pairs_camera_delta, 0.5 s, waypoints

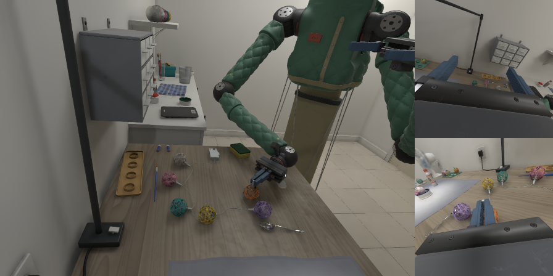R 171 154 816, -74 37 -57, -68 -39 62, 5. L 378 -203 527, -100 2 -10, -9 -50 86, 110. Camera 557, 10 -89 -44

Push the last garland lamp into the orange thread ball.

R: position x=+0 y=+2 z=+5 rotation rx=+0.0 ry=+0.4 rz=-0.6 grip=-5 | L: position x=-1 y=+1 z=+0 rotation rx=+0.0 ry=+0.1 rz=-0.1
